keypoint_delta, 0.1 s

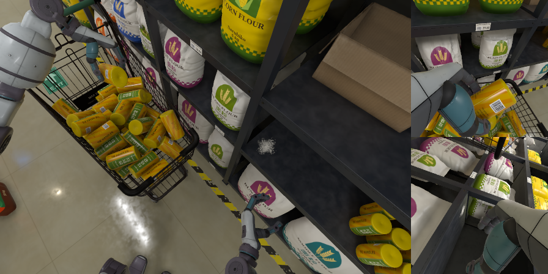R 262 851 115, 87 26 42, -43 -5 90, 80, tips 21 8 153, 30 108 155, 6 108 155. L -338 599 566, 12 82 -55, -75 -29 -60, 52, tips 21 -18 153, 30 -91 155, 6 -91 155. Base. Camera 1675, 1 89 46, 100 -2 0

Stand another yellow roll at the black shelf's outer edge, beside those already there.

R449477515493506530480502513t500500500i500500500m500500500 L543503493507476482497466446t502478497i500515497m500508498 B500500500
